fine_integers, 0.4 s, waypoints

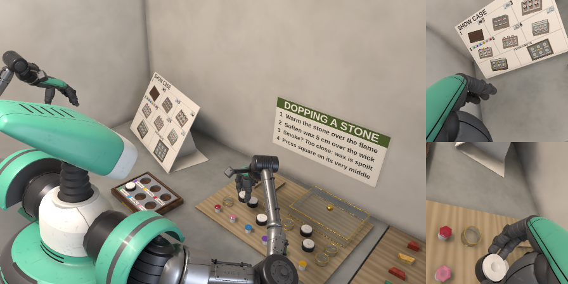R 557 -149 105, 0 0 -100, 63 78 0, 33, tips 15 22 124, 24 70 126, 6 71 125, -10 42 57, -22 42 51. L 331 462 325, 0 0 -100, -100 0 0, 96, tips 15 12 123, 21 -106 124, 4 -106 125, -13 -107 122, -28 -104 102. Base. Camera -309 -637 932, 69 49 -53, 59 -81 1
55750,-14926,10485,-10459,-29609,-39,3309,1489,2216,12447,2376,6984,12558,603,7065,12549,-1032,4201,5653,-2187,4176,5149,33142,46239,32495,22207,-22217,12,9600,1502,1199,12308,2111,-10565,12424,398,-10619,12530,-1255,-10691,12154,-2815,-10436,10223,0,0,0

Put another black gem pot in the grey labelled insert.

52900,-949,10503,-11127,-29329,23,1868,1665,3668,12144,2272,6222,12352,601,6293,12332,-1052,4222,5636,-2148,4176,5137,33141,46264,32472,22205,-22215,18,9600,1501,1199,12309,2111,-10565,12424,398,-10619,12530,-1256,-10691,12154,-2816,-10436,10223,3,-6,0
